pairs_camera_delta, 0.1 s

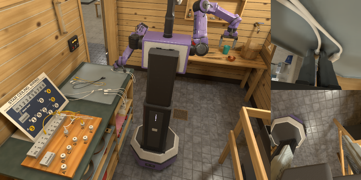R 762 -371 1551, -1 79 62, 97 16 -20, 94. L -206 -223 1894, -42 23 88, -79 37 -48, 11. Base. Camera 1023, 1 -79 -62

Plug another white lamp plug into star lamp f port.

R: position x=+0 y=+0 z=+0 | L: position x=+0 y=-4 z=-2 rotation rx=-0.3 ry=+0.1 rz=-0.1 grip=-11 | base forward=+0 left=+0 turn_left=+0.0
